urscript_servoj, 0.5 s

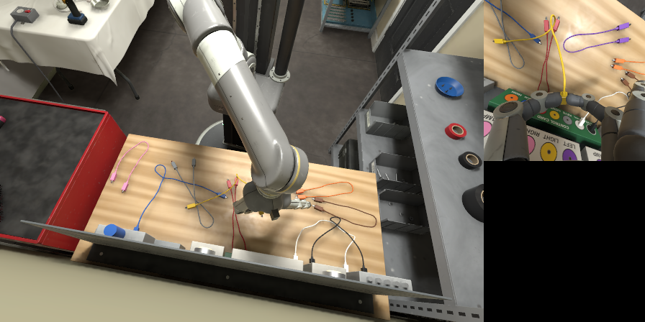R joints 17 30 58 90 -53 91 -104, 550 230 1007, -3 -2 -100, -53 85 0, 6, tips 0 -16 157, 30 122 159, 0 13 160, -30 126 155. Torso joints 645. Base. Camera 760 216 1666, -45 -11 -89, -30 95 3
servoj([0.2899, 0.5265, 1.0157, 1.5755, -0.9244, 1.5931, -1.8115])
rq_move(245)
set_thumb([0.000, -0.016, 0.157])
set_index([0.030, 0.122, 0.159])
set_middle([0.000, 0.013, 0.160])
set_ring([-0.030, 0.126, 0.155])
set_torso([0.645])
set_base([0.000, 0.000, 0.0000])

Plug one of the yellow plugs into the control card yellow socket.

servoj([0.2691, 0.5459, 1.0346, 1.5607, -0.9437, 1.6022, -1.7955])
rq_move(255)
set_thumb([0.000, 0.004, 0.144])
set_index([0.030, 0.124, 0.159])
set_middle([0.000, -0.019, 0.135])
set_torso([0.644])
set_base([0.000, 0.000, 0.0001])
